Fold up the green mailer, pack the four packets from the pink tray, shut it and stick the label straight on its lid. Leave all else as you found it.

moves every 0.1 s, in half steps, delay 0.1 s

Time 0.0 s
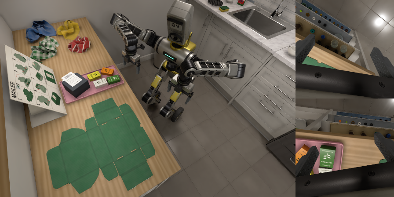C556 R486689438500600500576500435110e460645504 L554677375500600500576500435110e623637392

hold
R500496500 L500496500
R500484500e500484500 L500484500e500484500
R500470500e500468500 L500470500e500468500
R500458500e500458500 L500458500e500458500
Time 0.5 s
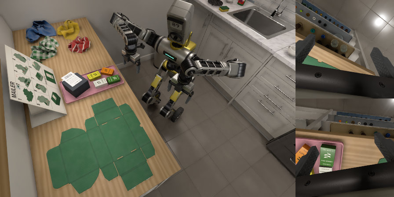C556 R486686438500600500576500435110e460644504 L554674375500600500576500435110e623636392

R500448500e502456500 L500448500e498456500
R500448500e502456500 L500448500e498456502
R500458500e500458500 L500458500e500458500
R500460500e500458500 L500460500e500458500
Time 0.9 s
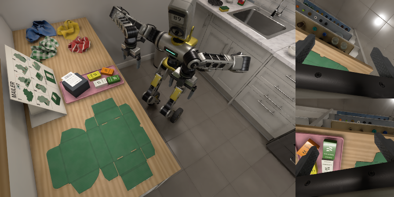C556 R486675438500600500576500435110e460634504 L554664375500600500576500435110e622626392

R500460500e500460500 L500460500e500460500
R500462500e500462500 L500462500e500462500
R500462500e500462500 L500462500e500462500
R500462500e500462500 L500462500e500462500
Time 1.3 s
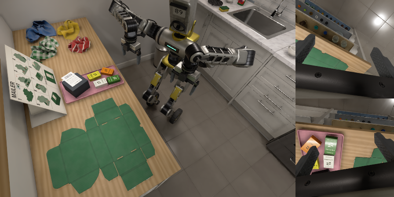C556 R486667438500600500576500435110e460625504 L554655375500600500576500435110e622617392

R500462500e500462500 L500462500e500462500
R500470500e498464500 L500470500e502464498
R500482500e496472500 L500482500e504472498
hold
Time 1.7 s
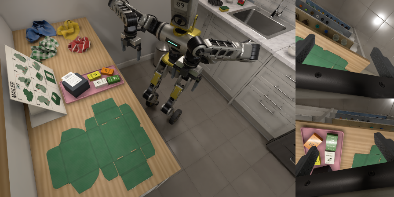C556 R486659438500600500576500435110e460617504 L554648375500600500576500435110e622609392

hold
hold
R500498500
hold
B500500503
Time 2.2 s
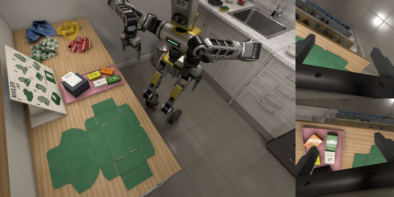C556 R486659438500600500576500435110e460615504 L554647375500600500576500435110e623607392

B500500512
L500500500 B500500525
R502500498 L502500500 B500500538
B500500549
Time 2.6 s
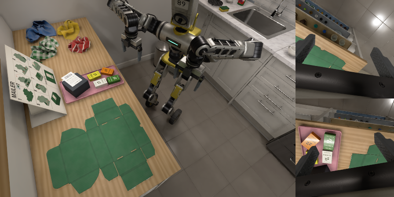C556 R488659435500600500578500438110e459615500 L558647374500600500578500438110e626607394

B500500558
L502500500 B500500566
B500500571
L502500500 B500500574
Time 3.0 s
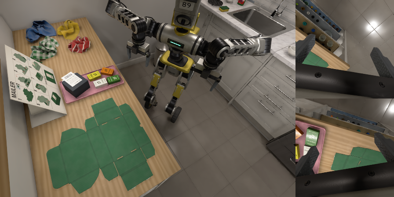C556 R499659421500600500588500452110e459615481 L579647374500600500588500452110e642607405

B500500575
B500500573
B500500569
B500500562
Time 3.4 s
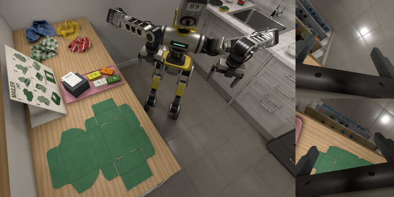C556 R517659407500600500596500473110e465615456 L605648379500600500596500473110e660608423

B500500553
B500500543
B500500531
L498500498 B500500519
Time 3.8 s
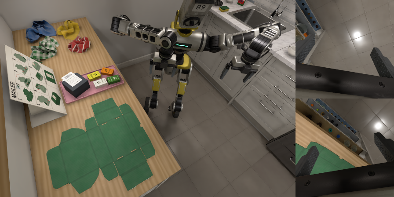C556 R530659399500600500599500488110e472615439 L622647385500600500599500488110e671608439

B502500507
R498500500 B511500500
L498500498 B525500498
B539500499
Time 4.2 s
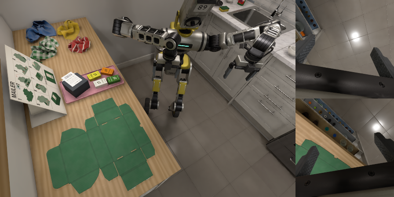C556 R534659396500600500600500493110e474615434 L627647386500600500600500492110e672608440

B550500500
B556500500
B558500500
B554500500
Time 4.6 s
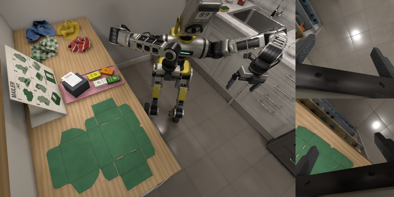C556 R533659376500600500600500492110e472615414 L625647366500600500600500492110e670607420

B545500500
B532500500
B517500500
B504500497
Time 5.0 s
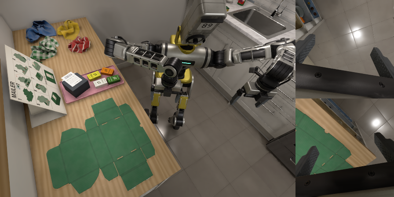C556 R531660355500600500600500492110e471615394 L623648345500600500600500492110e668607400

B499500489
B500500478
R498500498 L498500498 B503500466
B505500455
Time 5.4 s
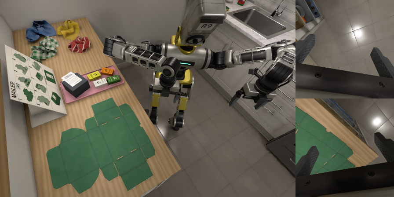C556 R528659356500600500599500489110e469615396 L620647343500600500599500489110e667607395

R498500500 B506500446
R498500502 L498500500 B507500438
B508499432
B508499427
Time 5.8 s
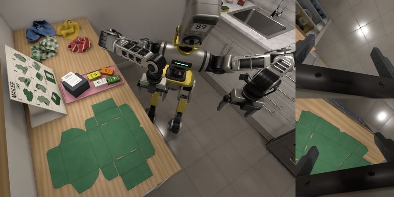C556 R513659361500600500596500473110e461615410 L602647333500600500596500473110e656607378

R498500500 L498500500 B508499424
B507500423
B507500423
B507500425
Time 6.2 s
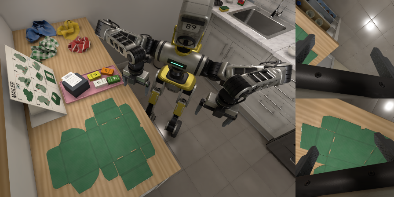C556 R494659372500600500588500452110e454615432 L573648325500600500588500452110e637607356

B507499430
B507499436
B506500444
B505500452
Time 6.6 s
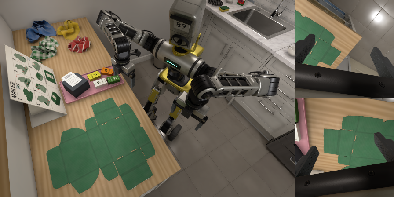C556 R478659387500600500575500434110e453616454 L546647324500600500575500434110e615607340

B504500462
R502500500 L502500500 B503500473
R502500498 B501500485
L504500498
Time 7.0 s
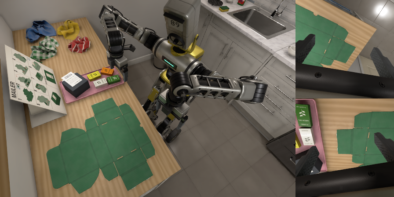C556 R471659397500600500567500426110e454615466 L531648325500600500567500426110e601607333

hold
hold
hold
hold
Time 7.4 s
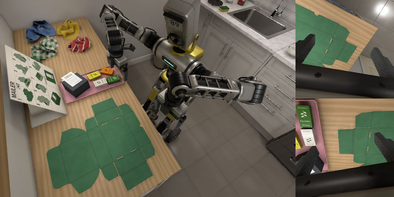C556 R471659397500600500566500425110e454615466 L530648325500600500566500425110e601607333

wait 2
L496502496498500502500
L489506491496500506500
L483508483495500508500
L476510478491500511500
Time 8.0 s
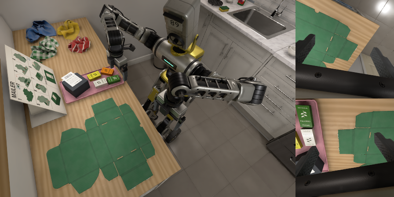C556 R471659397500600500566500425110e454615466 L529648324497600498566501425110e601608333

L470510474489500515500
L464510469487500519500
L459510463484500523500
L455510459482502525500
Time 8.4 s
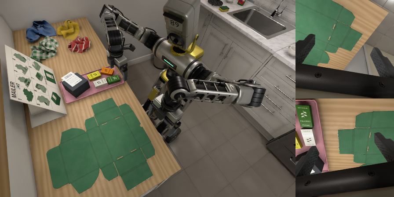C556 R471659397500600500566500425110e454615466 L522651317485598489566502425110e600610331

L449506456480504528500
L444504454478506530500
L440498452476508534500
L438492455475510536500
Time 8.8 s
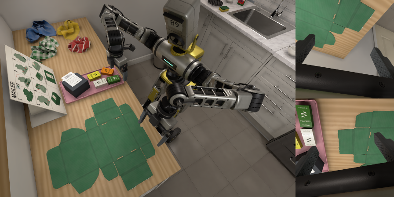C556 R471659397500600500566500425110e454615466 L510652308464590476563504422110e601613329

L437484457471512538500
L435478461469514538500
L435470469469518540500
L438462479467524543500
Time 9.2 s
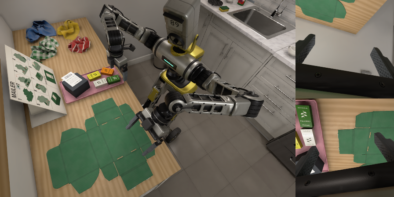C556 R471659397500600500566500425110e454615466 L496648299438569463554503416110e602618326

L443458490465528543500
L448454504463530541500
L453450520463534541500
L461450535461540539500
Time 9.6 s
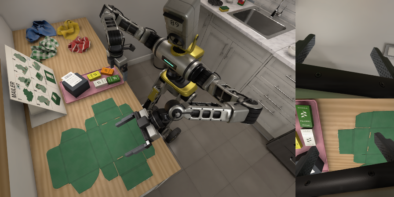C556 R471659397500600500566500425110e454615466 L484638298414536465535493406110e603624323

L472452548455544538500e509526491
L479456564451548536500e508522493
L488466577446550530500
L496478583440550525500e499520492
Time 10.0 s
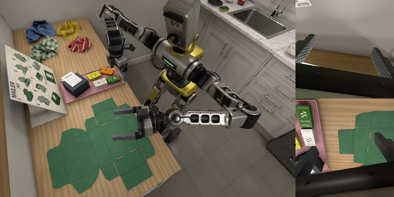C556 R471659397500600500566500425110e454616466 L478629310400503491507465406110e605629321

L502496582435548517500e493516492
L506518578435546511500e490510495
L509536571432544505500e486506495
L513552561432542501500e484504495
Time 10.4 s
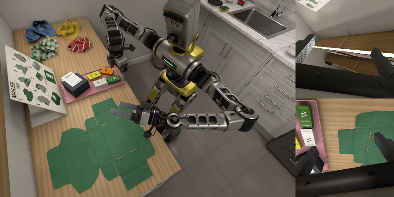C556 R471659397500600500566500425110e454615466 L479630327404496528484425435110e604633319

L516566551431542495500e484500497
L519578537433540491500e480502498
L524588522435538487500e482502497
L529596508437536483500e482502497
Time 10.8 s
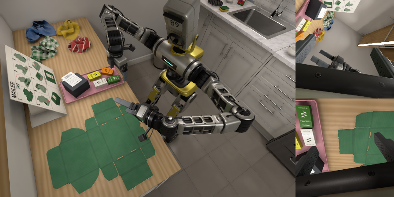C556 R471659397500600500566500425110e454616466 L483645337417521552468406487110e600633319

L534598493440534478500e482500497
L539598479442530474500e484502497
L542592467446528472500e484504497
L545586457450526472500e484500499
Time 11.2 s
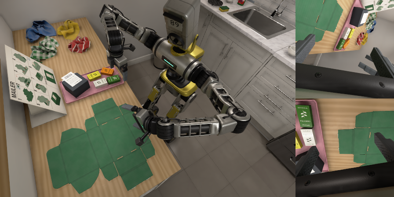C556 R471659397500600500566500425110e454615466 L491666334437558552456418538110e596634318

L548578446452524472500e484500499
L550568440454520469500e486502499
L547558438458516469500e484500499
L547548438462514469500e486500499
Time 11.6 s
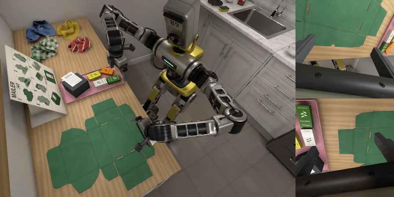C556 R471659397500600500566500425110e454616466 L501682322461585535450449570110e593635318

L545538438466512470500e488502499
L542528441468510472500e488504499
L540522447472508474500e488504499
L536516451476506478500e494500500
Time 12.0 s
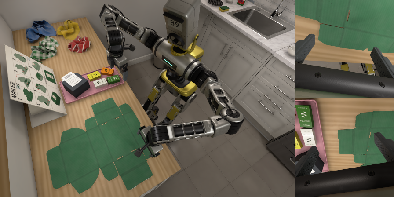C556 R471659397500600500566500425110e454615466 L511690309484598514449479584110e590635317

L533510455478504480500e494500500
L527506462481502481500e494500500
L522502470485502485500e494500500
L518500477489502489500e496500500
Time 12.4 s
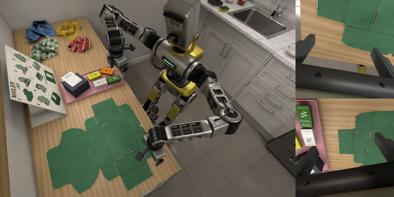C556 R471659397500600500566500425110e454615466 L517692300498600499450500587110e589635317

L513500483491502493500e498500500
L507502489496500496500e500500500
L504502496498500498500e500500500
Le500500500
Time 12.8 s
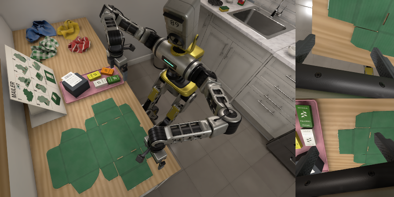C556 R471659397500600500566500425110e454615466 L520692297503600494451507587110e588635317

hold
hold
R500506498500518500460 L500502502500500500460
R500512496500540500460 L500506500500500500460
R500518494500560500460 L500510500500500500460
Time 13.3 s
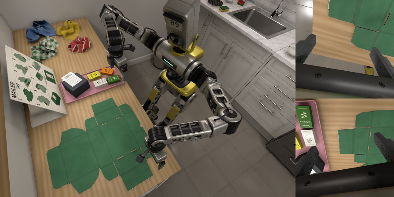C556 R471660397500600500562500422098e454615466 L520692297503600494451507587092e588635317

R497522492500574500460e508488499 L500510500500500500460
R497524492500580500460e510486499 L500512500500500500460
R500524494500582500470e508488497 L500514500500500500470
R499524492500582500500e508488495 L500516500
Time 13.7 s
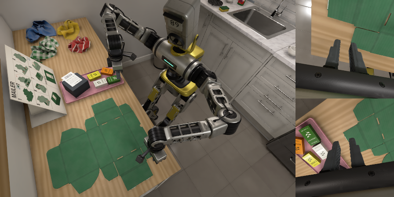C556 R471664395500600500515500401018e456613466 L520695297503600494451507587018e588636317

R497526492500582500500e510488495 L500520500
R497526492500582500500 L500524500
R497526490500582502500 L500526500
R497528490498582502500 L498526500
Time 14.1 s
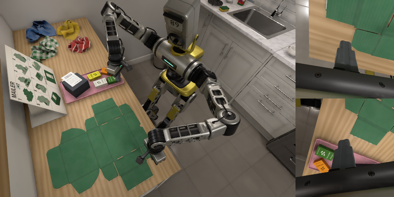C556 R470670394500600500455500411000e457611465 L520699297503600494451507587000e588638317

R497530490498582500500e511486489 L500526500
R497534490500582500500 L500524502
R497538488500584502500 L500524500
R497550486500584502500 L500522500
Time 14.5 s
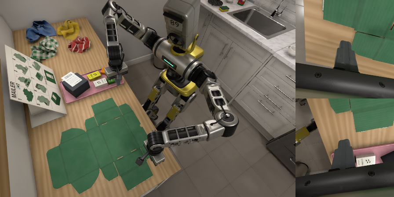C556 R470677392499600500411500454000e460608462 L520705297503600494451507587000e588640316

R495558486500582504500 L500518500
R497566488500582504500e499514466 L500516500
R497570490500582504500e486530469 L500514500
R498572494500582504500e484536469 L498510500
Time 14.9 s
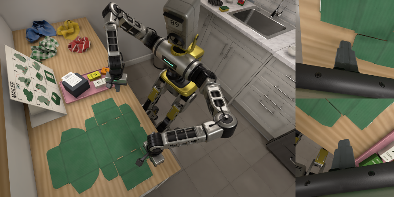C556 R469689389498600502401497515000e461609455 L520709297503600494451507587000e588642316

R498572496500582504500e484538471 L498508500
R500570500502578504500e482542475 L500508500
R500562500500572504500e480544477 L500506500
R500546500500554504500e483536487 L500506500
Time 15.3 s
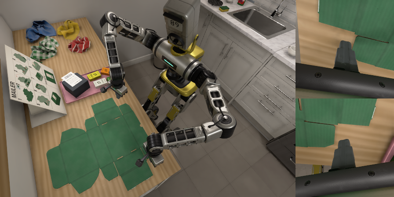C556 R469705388497600505427494568000e457618449 L520711297503600494451507587000e587643316

R500530500500536502500e491522491 L502506500
R500516500500518500500
R500504500500506500500
hold
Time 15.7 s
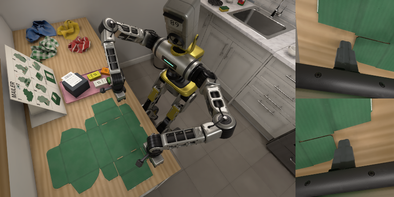C556 R469712388497600506450493587000e455623446 L520712297503600494451507587000e587643316

R500500500
R500504500 L498502500
R500516498 L494516502
R502530494 L492530507
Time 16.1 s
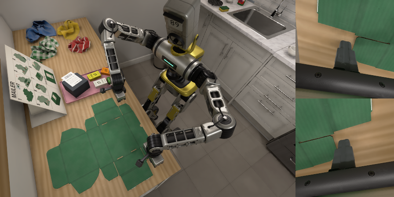C556 R469713388497600506451493587000e455623446 L520713297503600494451507587000e587643316

R502528494 L494528506
R502516494 L496518506
R507506487 L493508513
R511502481 L489502519
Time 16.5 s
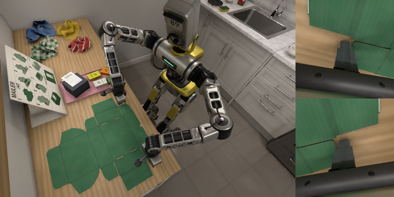C556 R469718386497600506451493587000e454626443 L519718299503600494451507587000e585645315

R509500485 L491500513
R505496490 L493496509
R505482490 L493482511
R507464487498500500500 L491464513
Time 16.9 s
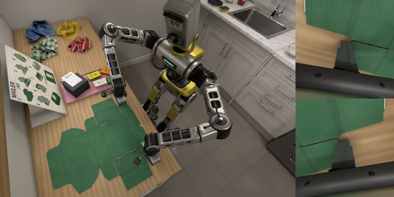C556 R470718385496600508451491587000e455627441 L518717300504600493451509587000e584645316

R511454481 L489454519502500500500
R514454477 L486456525
R516460473 L484462529502502500500
R516470475498500498500 L486472527
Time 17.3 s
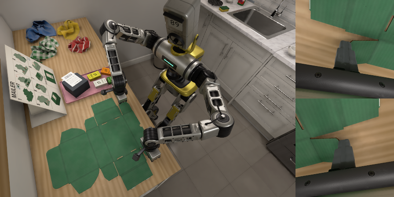C556 R471708383495600508451491587000e457623441 L516708302505600492451510586000e584641316

R504494496 L498496504
R490518521 L512522479
R480532534 L520534466502500502500
R480536532496500498500 L520536466504500504500
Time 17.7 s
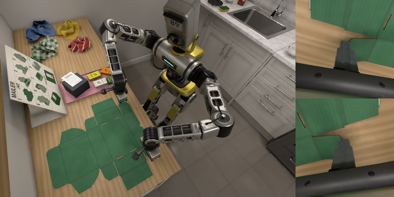C556 R471708384496600508451491587000e457622442 L517708301505600493451509587000e584641316

R489542519487500493500 L511540481513500507500
R498544504481500489500 L502542496519500511500
R505528490485500493500e479534518 L493528511513500507500
R511506481492500497500 L489508519506500504500e496500500
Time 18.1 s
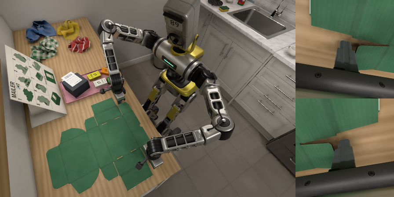C556 R469717387501600498451502587000e452627449 L519717298499600502451498587000e587646315

R510484479487500493500 L488484521513500509500e502494500
R511468481479500488500 L489468517521500514500
R514460477475500486500 L488462523525500514500
R518460471479500488500 L484462531521500510500
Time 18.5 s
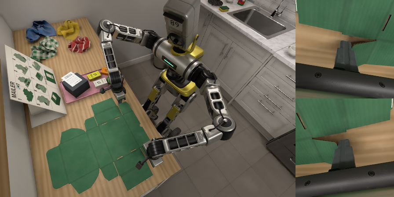C556 R471713383508599486452516586000e450629452 L516713302492599514452484586000e588646315

R521466462485500491500 L479466540515500507500
R525472454490500495500 L473470544510500505500
R528480450 L472478548
R528488448 L472488552
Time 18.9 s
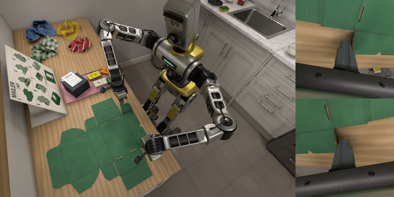C556 R476706375513596477453527584000e450629453 L512706310487596523453473584000e589646315

R528502448 L472504552
R527514454 L473514546
R518512471 L484512529
hold
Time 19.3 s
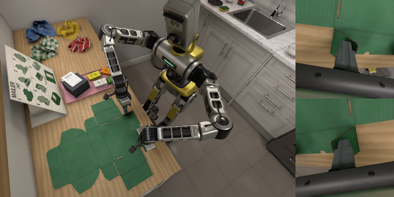C556 R482707364513596477453527584000e453630442 L506706322487596524453473584000e584645316

hold
L500500500
R500504498 L498504502
R507518485 L491518515
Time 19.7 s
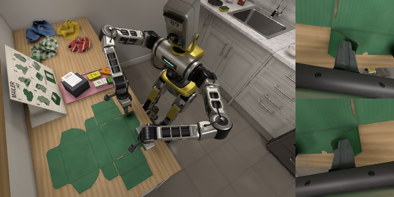C556 R482707363513596476453527584000e454630441 L505706322487596524453473584000e584645316

R514536473 L484536527
R516544471 L484546527e480508502
R512542477 L488542521
R507526487 L493524513
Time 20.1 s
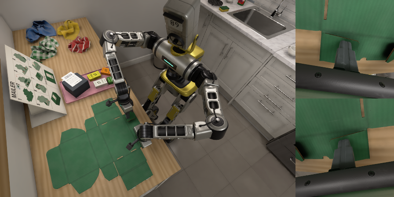C556 R485714358513596476453527584000e456634435 L502714327487596524453473584000e581647316

L498508506
R506504502498498498500 L505504510502498500500
R513504507500496498500 L513504515
R523504516500492500500 L528506526502494500500
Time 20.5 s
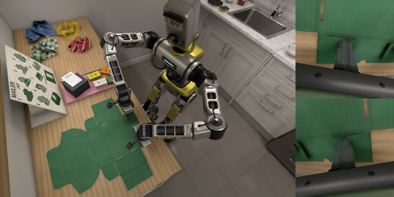C556 R486715357513596476452528584000e456636434 L502715329486596523452473583000e580647316

R534506526500490500500 L541506533502490500500
R538506531500488498500 L549504540502488500500
R541504535500486498500 L553504544502488500500
R543504537500486500500 L556504548502486498500
